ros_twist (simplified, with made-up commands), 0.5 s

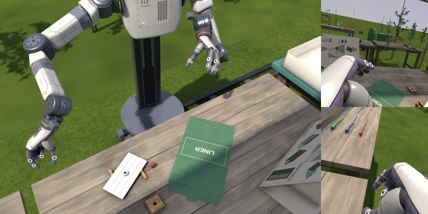R 645 -563 63, 42 3 -91, 6 -100 -1, 25, tips 15 19 124, 15 75 125, 6 43 74, -10 40 66, -21 39 59. L 507 65 247, 54 -64 -55, -84 -41 -36, 96, tips 15 12 123, 21 -106 124, 4 -106 125, -13 -107 122, -28 -104 102. Base. Camera 1259 -306 923, -65 19 -74, 29 96 -1

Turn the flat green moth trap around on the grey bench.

right_twist: {linear: {x: 0.000, y: 0.000, z: 0.000}, angular: {x: 0.00, y: 0.00, z: 0.00}}
right_gripper: {position: 0.025}
right_thumb: {thumb_x: 0.000, thumb_y: 0.000, thumb_z: 0.000}
right_index: {index_x: 0.000, index_y: 0.000, index_z: 0.000}
right_middle: {middle_x: 0.000, middle_y: 0.000, middle_z: 0.000}
right_ring: {ring_x: 0.000, ring_y: 0.000, ring_z: 0.000}
right_little: {little_x: 0.000, little_y: 0.000, little_z: 0.000}
left_twist: {linear: {x: 0.000, y: 0.000, z: 0.000}, angular: {x: 0.00, y: 0.00, z: 0.00}}
left_gripper: {position: 0.096}
left_thumb: {thumb_x: 0.000, thumb_y: 0.000, thumb_z: 0.000}
left_index: {index_x: 0.000, index_y: 0.000, index_z: 0.000}
left_middle: {middle_x: 0.000, middle_y: 0.000, middle_z: 0.000}
left_ring: {ring_x: 0.000, ring_y: 0.000, ring_z: 0.000}
left_little: {little_x: 0.000, little_y: 0.000, little_z: 0.000}
cmd_vel: {linear: {x: 0.010, y: -0.037}, angular: {z: -0.105}}
